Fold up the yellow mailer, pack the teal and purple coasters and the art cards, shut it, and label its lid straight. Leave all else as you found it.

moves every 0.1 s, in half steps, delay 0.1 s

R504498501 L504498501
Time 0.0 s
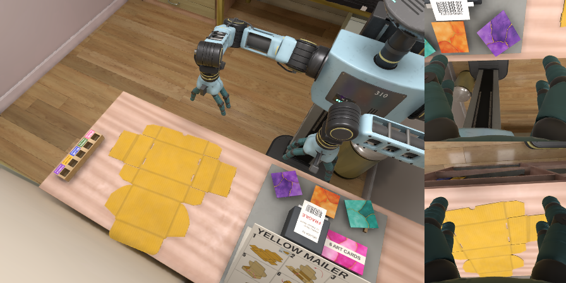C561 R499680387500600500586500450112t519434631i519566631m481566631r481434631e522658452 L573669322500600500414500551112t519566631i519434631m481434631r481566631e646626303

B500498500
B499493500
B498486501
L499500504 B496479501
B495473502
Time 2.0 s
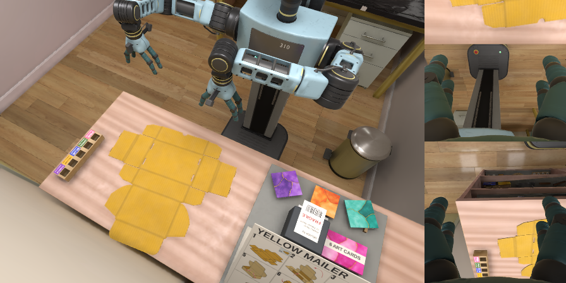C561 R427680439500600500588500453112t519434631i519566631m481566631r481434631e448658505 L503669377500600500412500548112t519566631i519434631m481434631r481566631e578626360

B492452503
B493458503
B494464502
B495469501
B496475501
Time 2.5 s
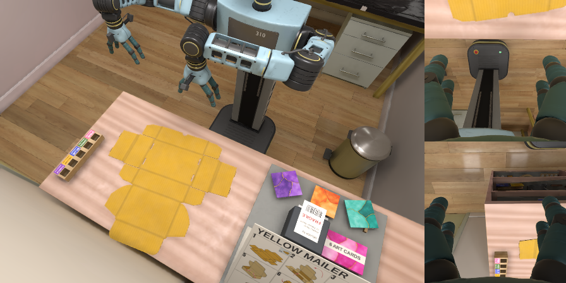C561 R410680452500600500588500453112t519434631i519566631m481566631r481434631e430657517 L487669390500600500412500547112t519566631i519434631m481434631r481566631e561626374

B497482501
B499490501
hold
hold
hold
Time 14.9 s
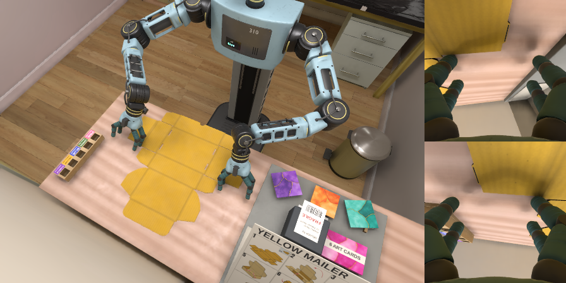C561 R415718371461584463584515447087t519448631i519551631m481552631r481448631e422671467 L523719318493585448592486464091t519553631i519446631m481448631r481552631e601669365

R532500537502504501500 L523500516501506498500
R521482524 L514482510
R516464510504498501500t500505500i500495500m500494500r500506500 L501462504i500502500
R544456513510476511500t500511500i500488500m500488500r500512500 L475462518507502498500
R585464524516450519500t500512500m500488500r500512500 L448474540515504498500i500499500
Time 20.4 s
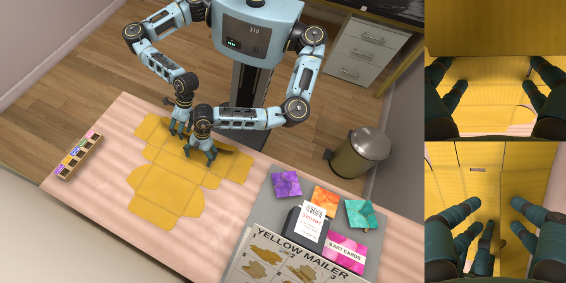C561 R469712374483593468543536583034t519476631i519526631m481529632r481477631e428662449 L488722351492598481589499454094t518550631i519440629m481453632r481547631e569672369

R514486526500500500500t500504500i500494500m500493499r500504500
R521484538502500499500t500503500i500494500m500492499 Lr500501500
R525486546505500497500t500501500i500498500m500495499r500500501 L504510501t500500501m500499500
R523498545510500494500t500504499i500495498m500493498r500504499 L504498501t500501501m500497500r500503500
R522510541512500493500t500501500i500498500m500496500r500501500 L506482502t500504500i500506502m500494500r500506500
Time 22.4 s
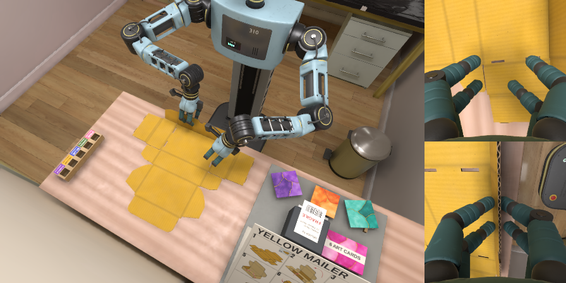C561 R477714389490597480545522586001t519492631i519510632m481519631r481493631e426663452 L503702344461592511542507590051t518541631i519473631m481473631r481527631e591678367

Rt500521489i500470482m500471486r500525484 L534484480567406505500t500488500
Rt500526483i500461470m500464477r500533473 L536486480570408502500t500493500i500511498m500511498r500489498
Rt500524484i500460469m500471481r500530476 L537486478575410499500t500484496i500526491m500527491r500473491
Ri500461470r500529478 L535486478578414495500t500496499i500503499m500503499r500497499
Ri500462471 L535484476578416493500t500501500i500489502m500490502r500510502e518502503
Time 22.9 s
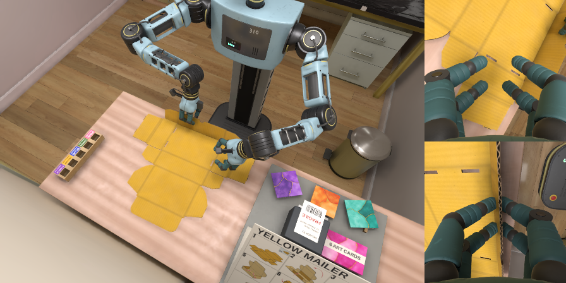C561 R477714389490597480545522586000t518496630i519508631m481511628r481498629e427663452 L510699339449582525482461590019t518523629i519488627m481488627r481512627e596681369

L535486476581418490500t500505502m500484504
L535490476582420486500
Rt500523485i500461470 L534498480585424485500i500496501
L533508484587428481500
L534520488588432479500
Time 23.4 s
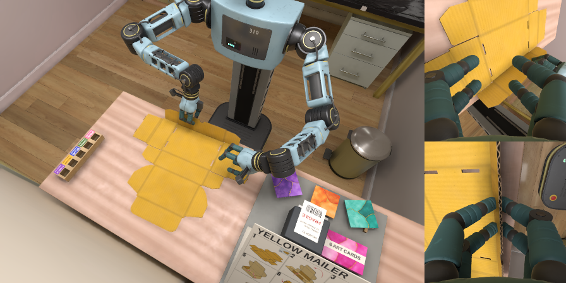C561 R477714389490597480545522586000t518496630i519508631m481511628r481498629e427663452 L516697335438569538440428534040t518528631i519472631m481473631r481527631e599682369

L531526492584438478500
L526526494569452481500
L517520496551466486500
L511512499529482491500
hold
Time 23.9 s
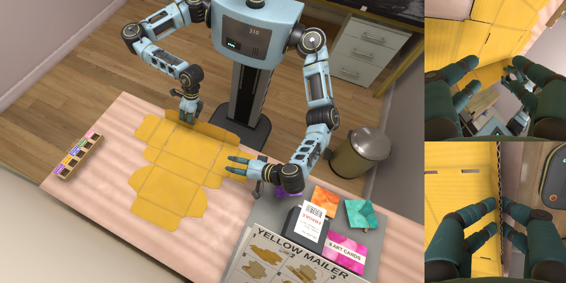C561 R477714389490597480545522586000t518496630i519508631m481511628r481498629e427663452 L521701333432557546429432480040t518528631i519472631m481473631r481527631e600684371

hold
hold
L499498504500500500500
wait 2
Rt500523486m500471481r500528479
L499498504
R499500504
hold
Ri500461469 L499498504
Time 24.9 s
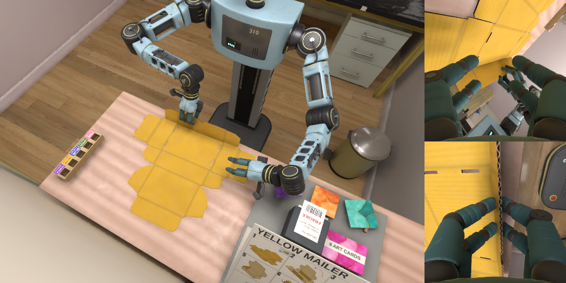C561 R477714389490597480545522586000t518496630i519508631m481511628r481498629e426663452 L521702333432557546429433478040t518528631i519472631m481473631r481527631e600684371

hold
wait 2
R504482509501500496500
R508464518503502495500
R515442531508502494500
R521426540512502493500
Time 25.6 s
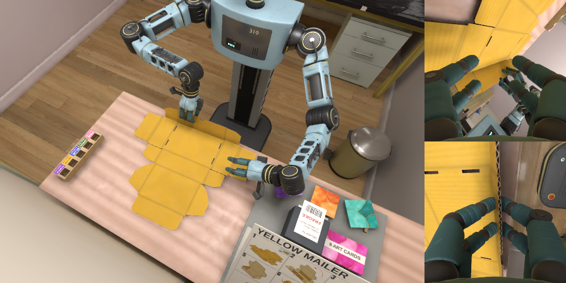C561 R478710391491598482546520586000t518496630i519508631m481511628r481498629e426662452 L521702333432557546429433478040t518528631i519472631m481473631r481527631e600684371

R525412548514502493500r500527480
R528402551517502492500
R530396553519504490500e503442488
R530392553519504490500e504424491 Le497494497
R530388551521504491500e508406494
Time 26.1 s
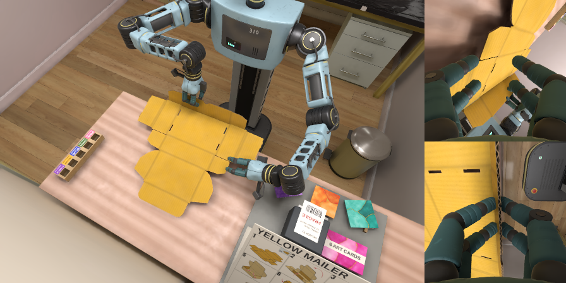C561 R483691401497600492549508587000t518496630i519508631m481510628r481498629e426653451 L521701333432557546429433478040t518528631i519472631m481473631r481527631e600684371

R529388547521504491500e511406497
R526392542521504491500e515412500
R524398535519502490500e515418504
R521408530517502490500e517426506
R518416525515502489500e515442504 L499500504
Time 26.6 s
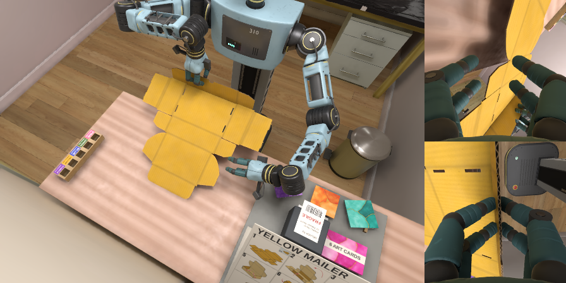C561 R488671409502600505551494586000t518496630i519508631m481510628r481498629e429635451 L521702333432557546429433478040t518528631i519472631m481473631r481527631e600684371

R514430518513504491500e515460500 L494502507501498502500
R511444513512502495500i500461468m500471480r500527481e513466499 L485504511504498507500
R508464510507502496500e510476501 L473508518507500514500
L459512524511500521500
R501492504 L448516532513500528500
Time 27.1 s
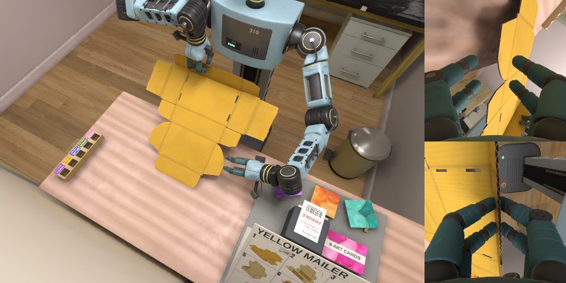C561 R491661411507599512552486585000t518496630i519508631m481510628r481497629e431628451 L517703335429551548433430475040t518528631i519472631m481473631r481527631e599686372

L441518536516500533500t500495500i500505500m500505500r500496500
L439518536518500536500
L437518537520500536500t500495500i500505500r500496500
L437516535519498538500t500495500i500505500m500505500r500496500
L442514534520498536500t500495500i500505500m500504500r500496500
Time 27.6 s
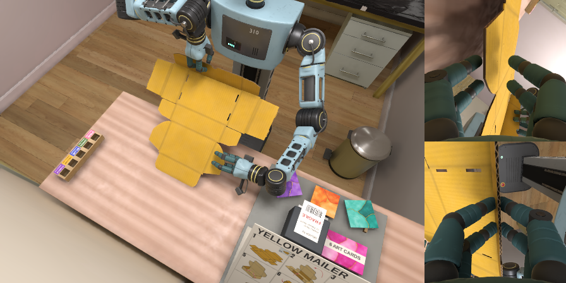C561 R491660411507599512552486585000t518496630i519508631m481510628r481497629e431628451 L505706342420527553451420466028t518522631i519478631m481478631r481523631e592695377

L454510527515498531500t500495500i500505500m500504500r500496500
L465506522511500521500t500495500i500505500m500504500r500496500
L480504513507500514500t500495500i500505500m500504500r500496500
Lt500495500i500505500m500504500r500496500
Lt500495500i500505500m500504500r500496500
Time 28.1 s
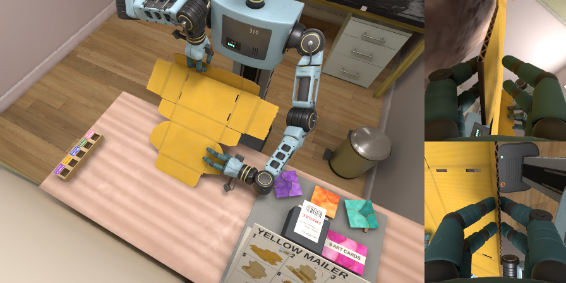C561 R491660411507599512552486585000t518496630i519508631m481510628r481497629e431628451 L498707346417510554463416459013t518514631i519485631m481484631r481517631e587698380

Lt500495500i500505500m500504500r500496500
Lt500495500i500505500m500504500r500496500
Lt500495500i500505500m500504500r500501500
Lt500499500i500505500m500504500
L501498502498500499500i500505500m500504500
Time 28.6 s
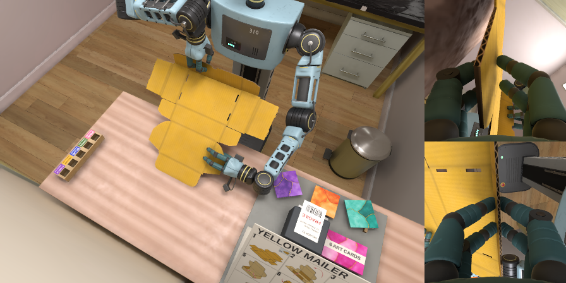C561 R491660411507599512551486585000t518496630i519508631m481510628r481497629e431628451 L498707346417510554464416459001t518508632i519491631m481489631r481515631e587699380

R501500504 L501496502493502504500t500494498i500507497m500506498r500493498
R502502507 L499492502485502509500t500483491i500520488m500520489r500477490
R504508509t501522486i500460467r500527481 L499488502478504513500t500475485i500531478m500530479r500466480
R505512512 L499486502471504515500t500474483i500534474m500531477r500469479
R507518514 L501486502466506520500i500535473
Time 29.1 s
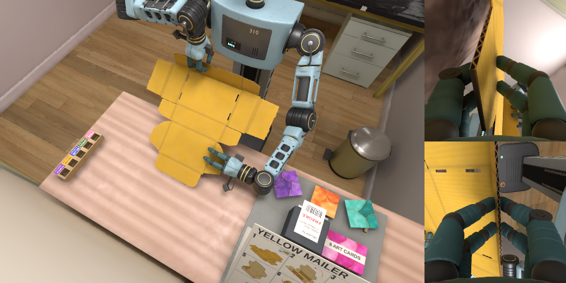C561 R491661412507599512552486585000t519496630i519508631m481510628r481497629e431629452 L498706346417511554468411469000t519506630i519493631m481494629r481507628e587698380

R509524515 L501484502461506523500t500476485r500471480
R508532517 L501482504458508526500
R508538517 L501482504454508527500
R507546514 L501480504451510531500
R507554512 L501480504448510532500
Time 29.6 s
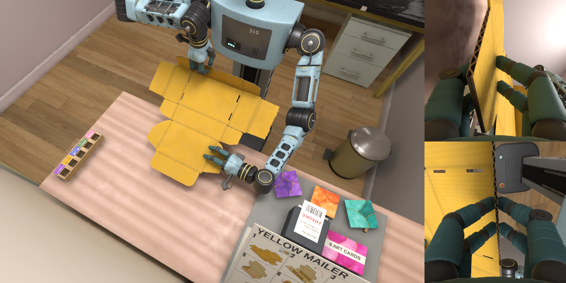C561 R493668415507599512552486585000t519495630i519508631m481510628r481497629e429631452 L498703346417512554483401497000t519505630i519493631m481495629r481508629e587698380

R504560509498500501500e491522502 L501480504446510534500
R502566507e491524502 L503480505443510535500m500529479r500470479
R500572500e491524502 L502482507439510536500
R497578495495500503500 L504482507439510536500
R493582488 L502484507437512537500
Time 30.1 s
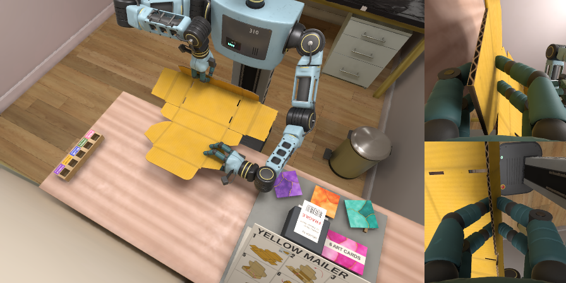C561 R493682415506599512552487585000t519495631i519507630m481509627r481497629e427636453 L498699346416514553507407535000t519505629i519493630m481495629r481508629e587699380

R490584483493500504500t500524485m500473482 L502486509437512537500
R486586476493500504500 L504488509437512537500t500478486m500529478r500469478
R483586469493500504500 L503488511437510537500e505502503
R481580462490500506500 L505488514439510536500
R478574457490500508500m500474484 L505486514440508534500
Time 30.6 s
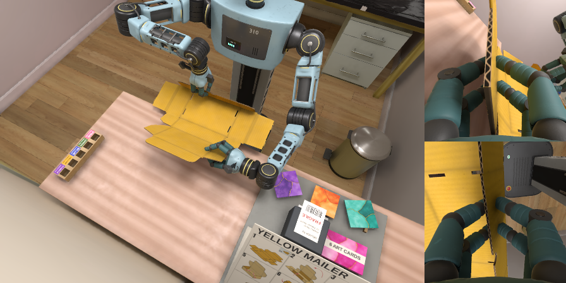C561 R490699411505600508552490585000t519494631i519506630m481509627r481496630e426644452 L498697347415514551530434569000t519505630i519493630m481495629r481507629e588700381

R477562455488500507500 L505482514440508534500
R475550452488500507500 L505478514442508533500
R473542452485500509500e507508489 L505478514444506531500
R474538450485502509500 L505482514447506530500
R474528450485502511500 L505488512449504528500
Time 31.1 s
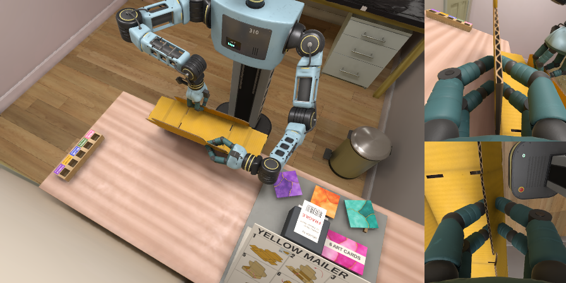C561 R485710401501600500552499586000t519494631i519506630m481509627r481497630e427648450 L499693348413513548544475586000t519506630i519494630m481494630r481507629e590702384

R475518452485502509500 L505494514452504527500
R476510457485502509500 L505502514456504526500
R479504460485500509500 L505508514459502522500
R482502464487500509500 L505512514464502520500
R485502469487500509500 L505516514468502519500
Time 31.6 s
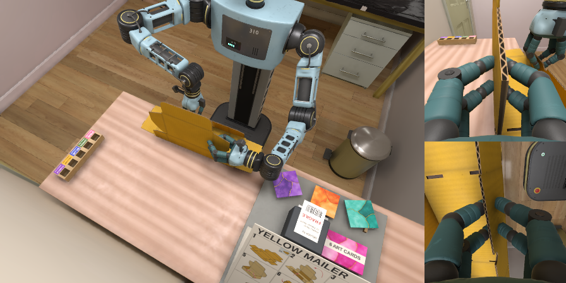C561 R480712392496600491551510585000t519493631i519506630m481509627r481496630e427649449 L500693350411511545546511588000t519506630i519494630m481493630r481506629e591705387

R486504474488502507500 L503520511473502516500
R489506481488502505500t500526484i500463469m500474484 L501524511478500513500i500534475m500532477r500472479
R493508486 L500524508486500507500
R498508493 L500520508
hold
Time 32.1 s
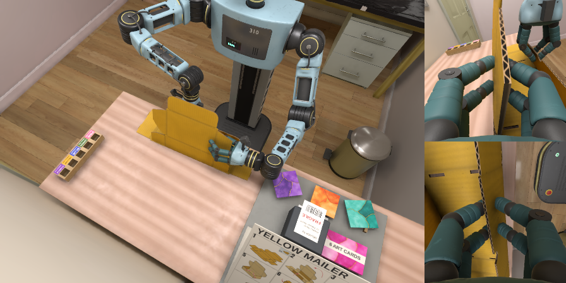C561 R478714388492599485551516584000t518494631i519506630m481509627r481496630e428649448 L501696351411509544544528585000t519507630i519495629m481493630r481506629e592707390

hold
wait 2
Rt500514493i500479487m500486493r500516491
Rt501500500i500500501m500501500r500500501
Rt500498500i500502500m500502500r500498500
Rt500496500i500504500m500504500r500496500
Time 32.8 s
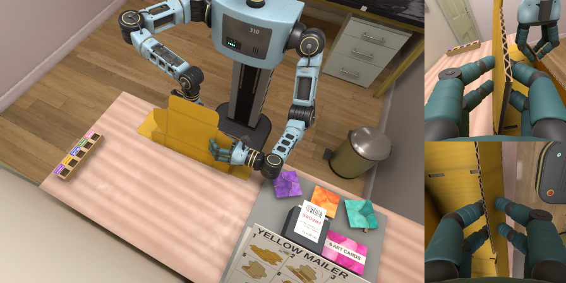C561 R478714388492599485551517584000t519492632i519507631m481511628r481495631e428649448 L501697352411509544544529585000t519507630i519495629m481493630r481506629e592708390

R502502501500500500500t500488499i500510499m500511501r500487499
Rt500476499i500525500m500529503r500475500
Ri500530499m500535502r500476501 Lt499476486i500532476r500472478
Ri500525499m500521502
Rt500496500i500508500m500504500
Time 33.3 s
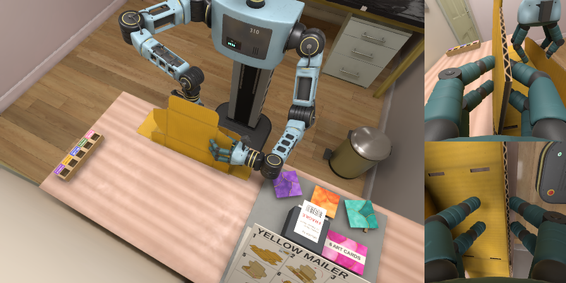C561 R479714388492599485551517584048t519469631i519533630m481539631r481472631e428649448 L501697352411509544544529585000t519507630i519495629m481493630r481506629e592708390

Ri500498501m500493500
R499492502i500494501m500491500
R500480506
R499466512 L498512501501500496500
R497452520500502500500
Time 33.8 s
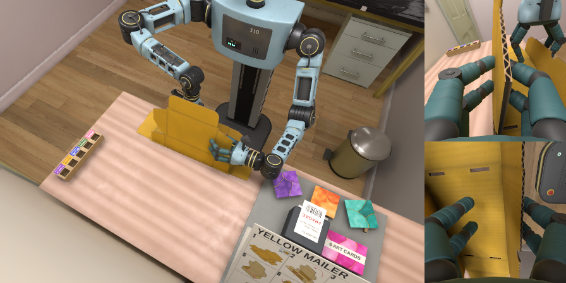C561 R479713388492599485551517584051t519467631i519534631m481535631r481467631e428648449 L501697352411509544544529585000t518507630i519495629m481493630r481506629e592708390

R487450526499524496500
R473456532499562487500m500498500e480484538
R458468537497598481500e471490555
R451474539498620477500e469492562 L496510499
R446478540500628477500
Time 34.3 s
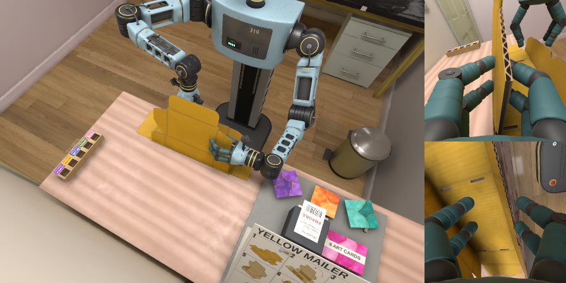C561 R474704394494599486577514562050t519467631i519533631m481533631r481467631e423645457 L501697352411509544545530584000t518507630i519495629m481493630r481506629e592707390

R444480541502630478500
R440486540502632478500t500488500i500512500m500512500r500488500
R436492539503632480500t500485500i500515500m500515500r500485500
R431498536503632480500e482504570
R428504531505632481500
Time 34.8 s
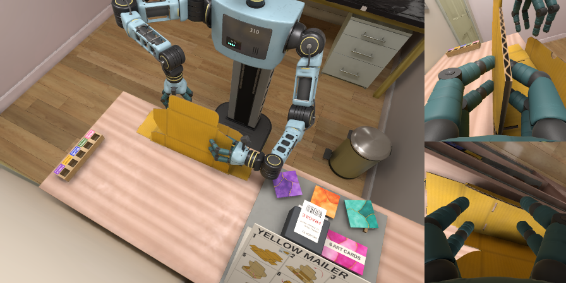C561 R463701402498599490597499477072t519455631i519543631m481543631r481457632e418647471 L501697352411509544545530584000t518507630i519495629m481493630r481506629e591707390

R425506528506634483500 L498514506499500496500m501532476r500471477
R425508526508634484500 L503518513497500497500
R424510524508634486500 L510524525490502499500
R423512519510632486500 L515532537483504502500t500475485i500533475r500472479
R423516511509630488500e499506529 L521538545477506502500
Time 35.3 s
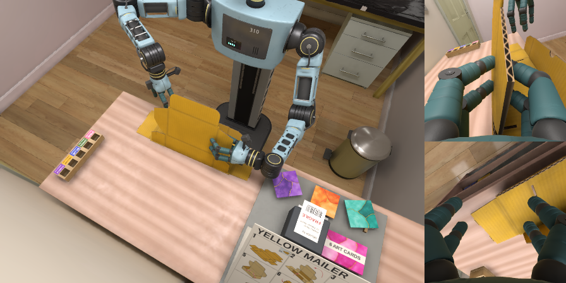C561 R448702408503600493540493409079t519452631i519548631m481547631r481453631e417649482 L502698354411509544545534583000t518507630i519495629m481493630r481506628e593709392

R426520499511626488500e499500518 L522544549470506503500
R434522491511610490500 L521546547466508506500
R449518491508586494500 L520550542461510506500
R467512493505558497500 L516546535463510507500
L511542528470510505500
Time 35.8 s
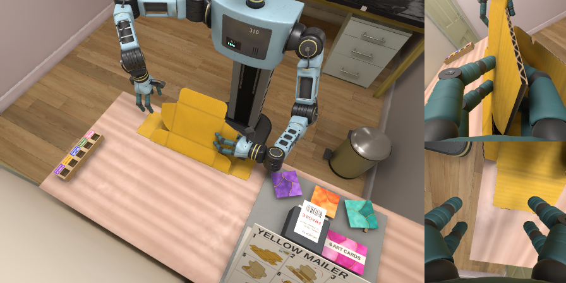C561 R435706408507600497465500406080t519452631i519548631m481547631r481453631e417649484 L506704363412514546545555570000t518508630i519496629m481491630r481504628e599713398

L508534518481506501500
hold
hold
L501516504
L500510500510500492500
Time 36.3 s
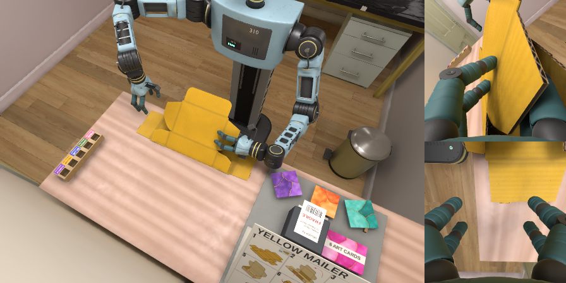C561 R434707407506600497457500410080t519452631i519548631m481547631r481453631e417649484 L508707365413517547545566560000t518508631i519496629m481488630r481502627e600713400

L496502493519496489500
L490490481533492486500
L485476469548488481500
L480466456559484478500
L476460448564484477500
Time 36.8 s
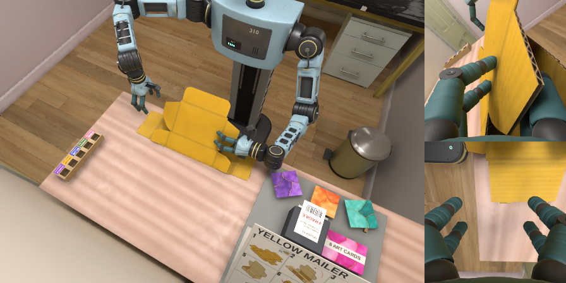C561 R434707408506600497457500410080t519452631i519548631m481547631r481453631e417649484 L506704363412514546546553571000t518508631i519496629m481490630r481503628e598712397

L475460444562484475500
L472466439560486474500t501473483m500533477r500473478
L469472436556488473500
L468478434555492473500
L468486434550494474500
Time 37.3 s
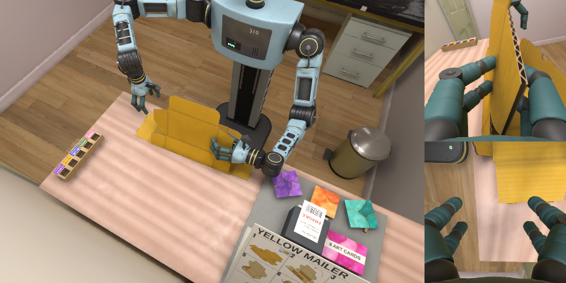C561 R434707407506600497457500410080t519452631i519548631m481547631r481453631e417649484 L501697351411510544545514588000t519507630i519495629m481491629r481504628e591707388

L467494436545496477500t500475484m500532478r500472477
L471498445538496479500t500486494i500518490m500518491r500484490
L478500459529498483500t500501500i500501500m500499500r500499500
L486500474518498486500t500503500i500498500m500497500r500502500
Lt500504500i500497500m500495500r500503500
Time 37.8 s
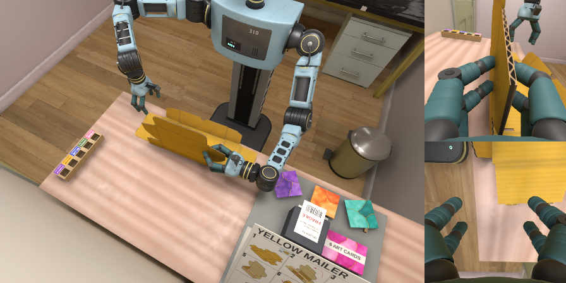C561 R434707407506600497457500410080t519452631i519548631m481547631r481453631e417649484 L495695340411509545544484589000t519509630i519493630m481491630r481506629e583699380

L504498493502498492500t500511500i500489500m500489500r500510500
L514496493496498491500t500524500i500473500m500477501r500526500
L528492489492500483500t500530501i500466501m500470502r500533502
L544488482488500476500i500475501m500478501
L556486475485500469500m500487500
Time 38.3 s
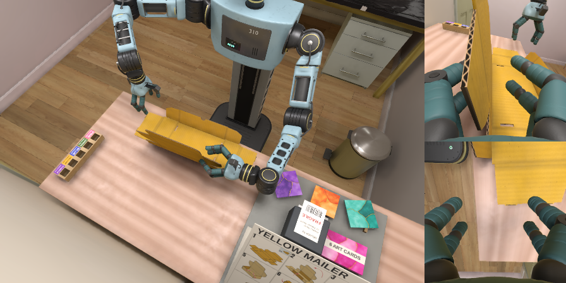C561 R434707407506600497457500410080t519452631i519548631m481547631r481453631e417649485 L497695337412516545542481589054t519536631i519466631m481466632r481533631e585696378

L563484471482500464500
L565482471481500462500
L565482471481500462500i500499500
L563482471479500462500
L563482471479502462500e526444472
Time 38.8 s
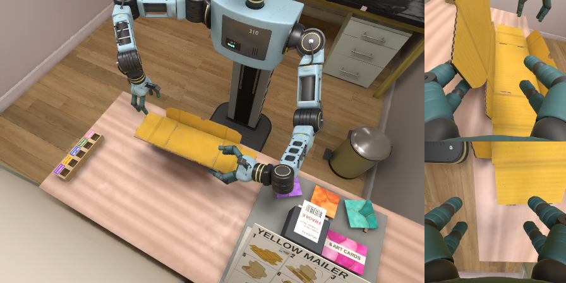C561 R434707407506600497457500410080t519452631i519548631m481547631r481453631e417649485 L509692331419542541537483591069t519543631i519458631m481458631r481542631e592689372

L564480484466510471500
L563478506444526485500
L557478533421544500500
L547478558411556508500
L536480569407566509500
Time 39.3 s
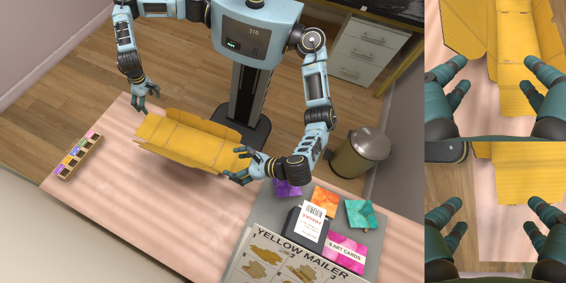C561 R434707407506600497457500410080t519452631i519548631m481547631r481453631e417649484 L521689331431565532548509587069t519543631i519457631m481458631r481542631e602684371

L528484575408570505500
L519488577411574502500
L512492580413578500500
L504496582416582497500t500489500i500511500m500512500r500488500
L496502580419584494500
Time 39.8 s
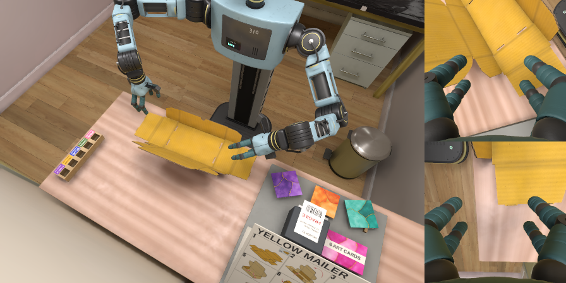C561 R434707407506600497457500410080t519452631i519548631m481547631r481453631e417649484 L526687345441579517578551535069t519543631i519458631m481458631r481542631e611685374

L488508579422586490500t500489500i500512500m500512500r500488500
L480512577424586489500t500488500i500512500m500512500r500488500
L474516578427588485500t500497499i500504499m500504499r500496499
L468520576430590482500t500488497i500518495m500518495r500482495
L464522575434592477500t500497499i500504499m500504499r500496499
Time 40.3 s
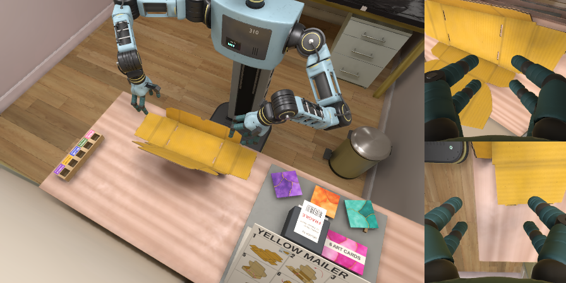C561 R434707407506600497457500410080t519452631i519548631m481547631r481453631e417649484 L523689360453588503580544458037t519527631i519473631m481474631r481526631e610683373

L461524572437594473500t500488497i500517495m500516495r500483495e449470472
L457526570440594470500t500500501i500498502m500497502r500503502e444464469
L456530567442596468500t500495499i500508498m500508498r500492498e438450467
L454532565447596466500t500504502i500493503m500493503r500507503e427444469
L452532560450596462500e417436470
